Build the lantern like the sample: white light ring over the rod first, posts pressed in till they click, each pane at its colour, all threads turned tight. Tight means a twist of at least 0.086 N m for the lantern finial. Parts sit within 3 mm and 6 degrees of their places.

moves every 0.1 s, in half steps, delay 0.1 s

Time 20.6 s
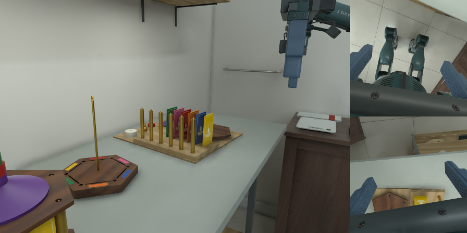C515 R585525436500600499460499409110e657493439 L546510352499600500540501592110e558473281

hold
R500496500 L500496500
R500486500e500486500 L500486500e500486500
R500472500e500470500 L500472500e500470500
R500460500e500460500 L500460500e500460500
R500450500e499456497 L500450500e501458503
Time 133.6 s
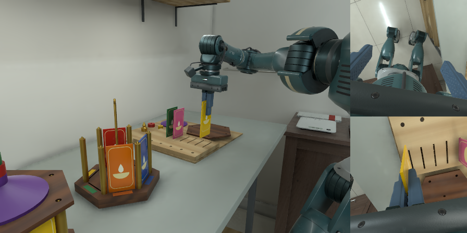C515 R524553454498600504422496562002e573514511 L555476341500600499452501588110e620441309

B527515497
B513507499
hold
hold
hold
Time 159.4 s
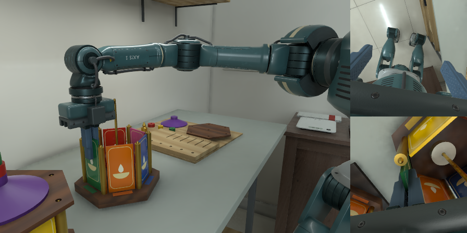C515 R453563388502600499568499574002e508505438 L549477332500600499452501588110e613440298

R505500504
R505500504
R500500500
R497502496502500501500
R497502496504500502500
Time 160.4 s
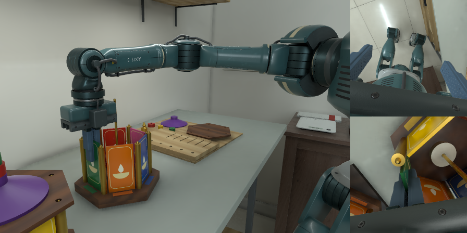C515 R453564388500600501568499573002e508505439 L549477332500600499452501588110e613440298

R502510501496500503500
R502506501
R502502501
hold
hold
R501500498500500500516
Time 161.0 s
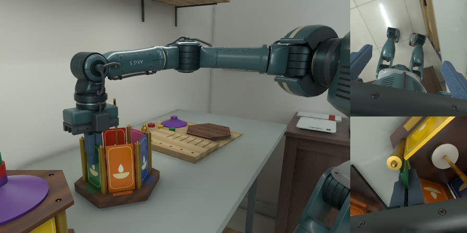C515 R453566388498600499568502573002e508506441 L549477332500600499452501588110e613440298

hold
R500500500
hold
R500488500
R500468500
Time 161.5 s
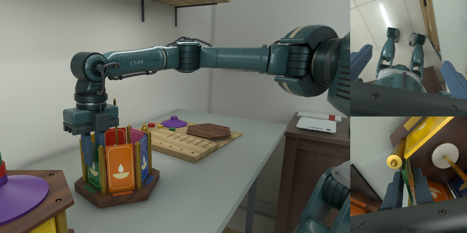C515 R454566388498600499568502574018e508506441 L549477332500600499452501588110e613440298

R500442500
R500418500497498501500e506460505
R499408502489492504500
R502412510480484508500
R507428528477480511512
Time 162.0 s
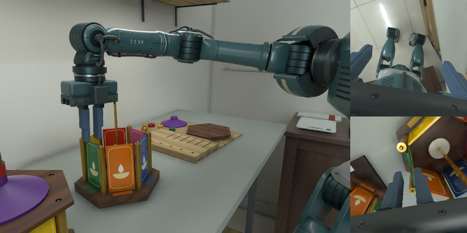C515 R453549388497600496566505575018e509499443 L549477332500600499452501588110e612441298

R511444552474478512500
R515456565474478512500
R516460568475480510500
R514466558480482508500
R511476543486486507500
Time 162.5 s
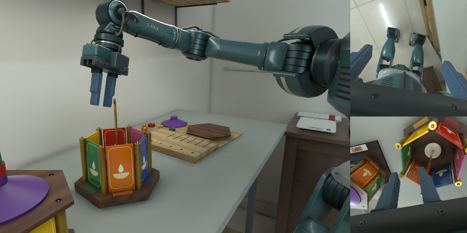C515 R456533401489595471548530582030e518499465 L549476332500600499452501588110e612441298

R507486523491492505500
R502496510496498500500
hold
hold
hold
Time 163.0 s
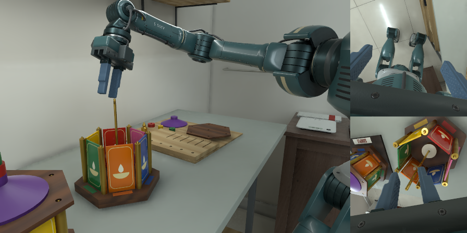C515 R458530408488592463541539582030e523501471 L549477332500600499452501588110e612441298

B498499497
B492499487
B483498472
B474497458
B467496446
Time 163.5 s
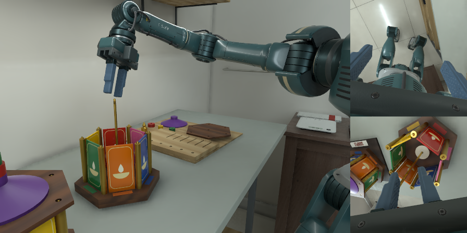C515 R462530416487592464545538581030e529501477 L549477336500600499456501590110e612441300

B462496437
B459496431
B457496428
B457496429
B460497432
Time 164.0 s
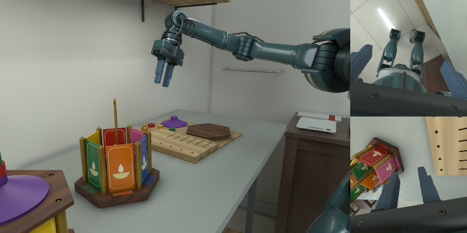C515 R493530465479592468563538568030e573501507 L559477366500600499478501598110e611441316

B464497439
B469497448
B476497460
B485498473
B493499487
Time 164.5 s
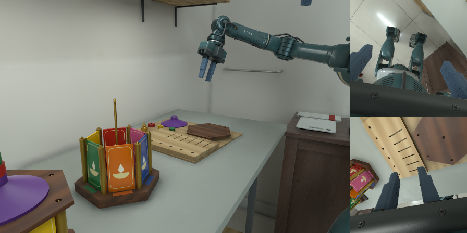C515 R531530500472592473576539552030e618501525 L574476390499600499500501600110e614441330

hold
hold
hold
hold
R506516505498498504500
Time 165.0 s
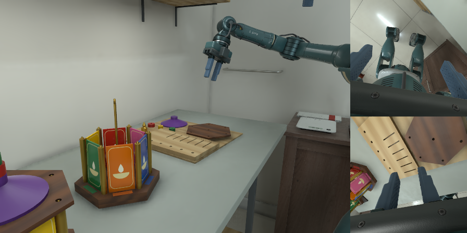C515 R534530503472592474577538551030e622501526 L575477392499600499502501600110e614441331

R514534513495494506500
R520552523490490511500
R526564528489486515500
R530574530488484516500
R532576531488486516500
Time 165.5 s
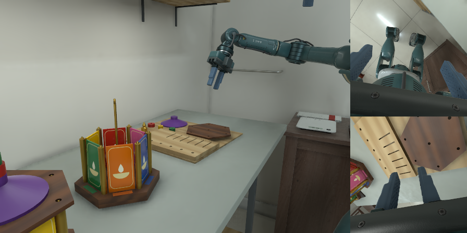C515 R538539507468589467572545553030e631506529 L575477392499600499502501600110e614441331

R531576533490486517500
R531578533490484517500
R531578533488484516500
R529574532489486515500
R524566525492490512500
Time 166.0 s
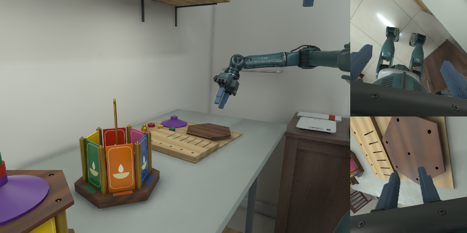C515 R547562516460577451553563556030e644510532 L575477392499600499502501600110e614441331

R514556513496492509500
R502546501497494505500
R495534491
R496518494
R499504497
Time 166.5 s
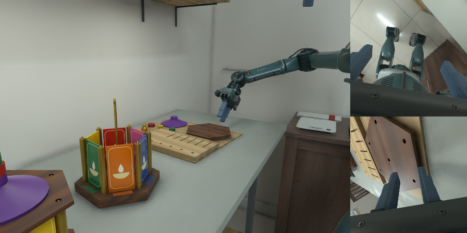C515 R550576519458572445544570556030e643513532 L575477392499600499502501600110e614441331

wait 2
R498500499
hold
R496504498
R490512497
R487520496
